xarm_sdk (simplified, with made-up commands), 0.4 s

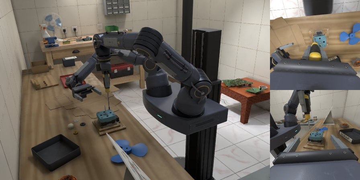R 469 -207 131, -26 96 -7, 97 26 0, 110. L 404 -88 229, 0 0 -100, 19 98 0, 29. Base. Camera 728 977 640, -38 -84 -38, -90 43 -5
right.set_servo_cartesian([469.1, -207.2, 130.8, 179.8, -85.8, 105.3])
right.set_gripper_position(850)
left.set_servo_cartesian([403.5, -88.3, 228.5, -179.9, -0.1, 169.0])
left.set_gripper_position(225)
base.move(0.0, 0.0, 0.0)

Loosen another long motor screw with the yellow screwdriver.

right.set_servo_cartesian([469.2, -207.1, 131.0, 180.1, -85.8, 104.9])
left.set_servo_cartesian([404.6, -89.5, 226.9, -180.1, -0.2, 225.2])
left.set_gripper_position(0)
base.move(0.1, 0.0, 0.0)
